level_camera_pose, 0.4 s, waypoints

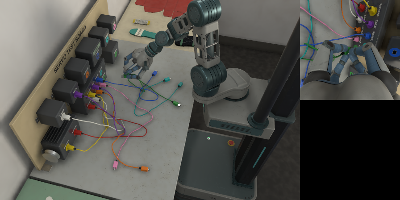R -106 984 1018, -69 72 -9, -53 -42 74, 10, tips 0 -21 154, 8 0 149, 0 8 149, -17 0 154. Base. Camera 1932, 1 76 65, 100 -1 0
R474746504431572491447458574010t500500500i500500500m500500500r500500500 B500500500

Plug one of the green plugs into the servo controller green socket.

R464755511417553517484448584000t500531479i469500471m500469471r542500463
